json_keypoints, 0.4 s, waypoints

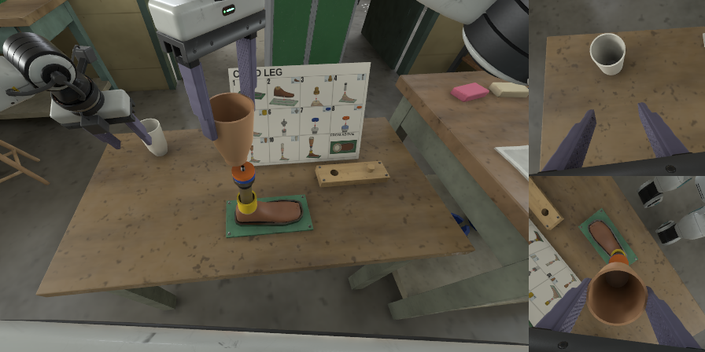R 441 72 346, 0 0 -100, -80 60 0, 80. L 547 362 179, 34 8 -94, 23 -97 0, 67. Base. Head 2 53. Camera 145 3 576, 61 2 -79, 4 -100 0
{"right": {"points": [440.7, 71.6, 465.8, 480.7, 41.9, 345.8, 401.3, 102.0, 345.8]}, "left": {"points": [506.1, 352.9, 290.9, 557.1, 320.3, 178.7, 537.1, 404.5, 178.5]}, "base": [0.0, 0.0, 0.000], "head": [0.040, 0.918]}

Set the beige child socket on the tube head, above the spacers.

{"right": {"points": [429.7, 57.1, 453.8, 467.7, 28.4, 333.7, 391.4, 86.5, 333.9]}, "left": {"points": [506.0, 352.2, 290.3, 556.4, 319.3, 177.8, 537.3, 403.7, 177.9]}, "base": [0.0, 0.0, 0.001], "head": [0.040, 0.917]}
